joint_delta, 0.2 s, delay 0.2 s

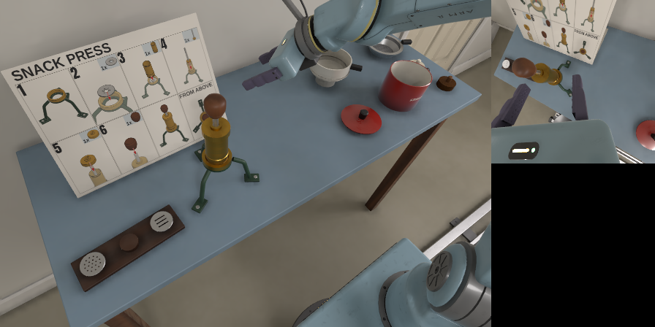R joints 63 19 69 117 21 18 119, 563 35 300, 63 40 -67, 54 -84 0, 72. Torso joints 482. Camera 171 380 678, 46 -37 -81, -58 -82 5

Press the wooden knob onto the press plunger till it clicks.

done
